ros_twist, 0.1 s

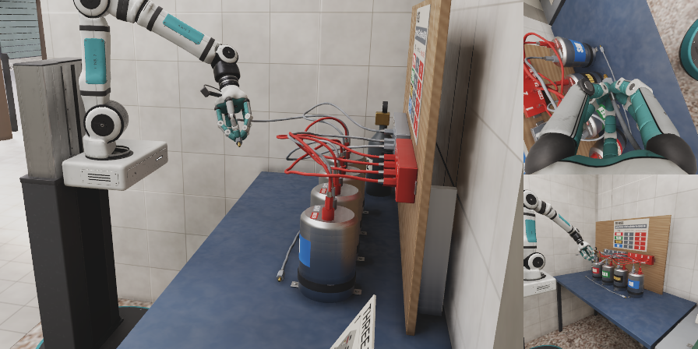R 484 -17 317, 31 -52 -79, 1 84 -55, 10, tips 0 -12 146, 12 -4 146, 9 11 147, -9 10 146, -11 -4 147. Base. Camera 868 -1380 635, -21 93 -29, 97 23 0

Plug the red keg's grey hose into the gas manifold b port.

twist: {linear: {x: 0.150, y: 0.177, z: 0.151}, angular: {x: -0.12, y: -0.28, z: 1.04}}
gripper: {position: 0.000}
thumb: {thumb_x: 0.000, thumb_y: 0.000, thumb_z: 0.000}
index: {index_x: 0.000, index_y: 0.000, index_z: 0.000}
middle: {middle_x: 0.000, middle_y: 0.000, middle_z: 0.000}
ring: {ring_x: 0.000, ring_y: 0.000, ring_z: 0.000}
little: {little_x: 0.000, little_y: 0.000, little_z: 0.000}
cmd_vel: {linear: {x: 0.000, y: 0.000}, angular: {z: 0.00}}
